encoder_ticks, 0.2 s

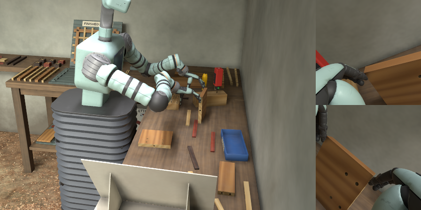R joints 72 21 -76 108 43 -104 134, 465 90 128, 27 24 -93, 96 4 28, 81, tips 13 -11 103, 18 90 104, 3 90 105. L joints 24 43 -17 128 53 -106 103, 484 233 139, 20 -24 -95, -92 -39 -9, 81, tips 13 11 103, 18 -90 104, 3 -90 105. Torso joints 238. Base. Camera 566 -1661 893, -14 90 -41, 99 16 2
2865,2291,1178,3282,2538,868,3575,81,13,-11,103,18,90,104,3,90,105,2320,2537,1855,3506,2653,838,3217,81,13,11,103,18,-90,104,3,-90,105,238,0,0,2048

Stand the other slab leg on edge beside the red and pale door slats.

2868,2290,1176,3281,2540,875,3567,81,13,-10,103,24,89,105,3,90,105,2320,2538,1852,3507,2653,846,3209,80,13,11,103,23,-84,106,3,-90,105,238,0,0,2048
